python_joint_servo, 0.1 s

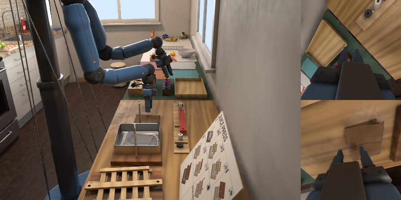R joints -29 3 86 -3 -92 46, 400 -47 60, -2 -7 -100, -29 -96 7, 52. L joints -1 10 96 3 -85 -69, 568 193 171, 34 -6 -94, -89 -35 -30, 23. Torso joints 842. Base. Camera 232 -1426 709, 12 91 -40, 99 -14 -3
right.servo_j([-0.514, 0.052, 1.500, -0.049, -1.602, 0.804])
right.gripper.move(0.052)
left.servo_j([-0.024, 0.166, 1.667, 0.049, -1.487, -1.196])
left.gripper.move(0.023)
torso.move(0.842)
base.move(0.000, 0.000, 0.000)

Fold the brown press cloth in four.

right.servo_j([-0.510, 0.045, 1.452, -0.062, -1.558, 0.781])
left.servo_j([-0.023, 0.167, 1.665, 0.050, -1.486, -1.197])
